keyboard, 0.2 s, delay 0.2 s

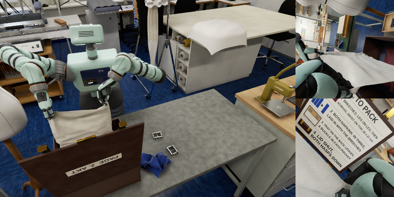R -418 542 594, -2 100 5, 38 6 -92, 0, tips 11 37 104, 18 39 105, 3 40 106. L -202 543 683, 9 87 -49, 98 1 18, 0, tips 11 -42 104, 19 -42 105, 3 -41 105. Base. Camera 935, -1 61 80, 100 2 0

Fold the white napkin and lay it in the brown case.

R> d1 f7 s1 L> d1 f4
